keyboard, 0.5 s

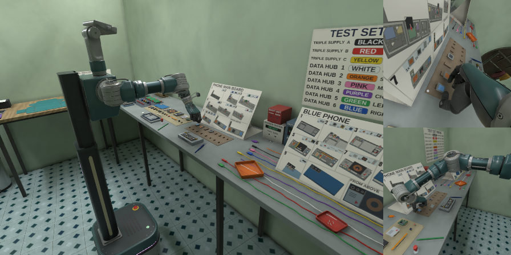R 6 539 1357, 4 100 -1, 52 -3 -85, 13, tips 17 27 106, 17 67 107, 6 44 74, -10 40 66, -22 39 60. Base. Camera 565, -2 39 92, 100 5 0

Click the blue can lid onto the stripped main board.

> d3 f6 w1
